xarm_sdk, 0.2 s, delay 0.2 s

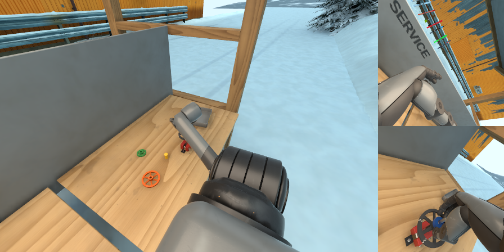R 398 -614 145, 0 1 -100, 55 -83 -1, 30, tips 17 23 123, 26 69 124, 6 70 124, -13 40 63. L 532 320 628, 31 -95 10, -92 -27 30, 96, tips 17 13 122, 29 -106 123, 6 -107 125, -18 -107 121. Base. Head -62 41. Camera 90 -74 706, 36 -67 -65, -88 -47 0
right.set_servo_cartesian([397.7, -614.0, 145.1, -179.6, -0.5, 33.4])
right.set_gripper_position(265)
right.move_thumb(17.0, 23.0, 123.3)
right.move_index(25.6, 69.3, 124.2)
right.move_middle(5.6, 69.6, 124.2)
right.move_ring(-13.2, 40.3, 63.1)
left.set_servo_cartesian([532.4, 320.0, 628.2, 72.2, -71.8, 35.0])
left.set_gripper_position(850)
left.move_thumb(16.8, 12.7, 121.9)
left.move_index(29.1, -106.0, 123.5)
left.move_middle(5.6, -106.9, 124.6)
left.move_ring(-18.0, -107.0, 121.0)
base.move(0.0, 0.0, 0.0)
head.move(-61.7, 40.5)

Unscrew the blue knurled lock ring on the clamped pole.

right.set_servo_cartesian([397.9, -615.9, 143.1, -180.0, 0.2, -18.5])
right.move_thumb(17.2, 23.5, 123.2)
right.move_index(25.5, 69.0, 124.2)
right.move_middle(5.6, 70.2, 124.2)
right.move_ring(-13.1, 40.1, 65.9)
left.set_servo_cartesian([532.9, 319.9, 628.3, 72.2, -71.8, 35.0])
left.move_thumb(16.8, 12.6, 122.0)
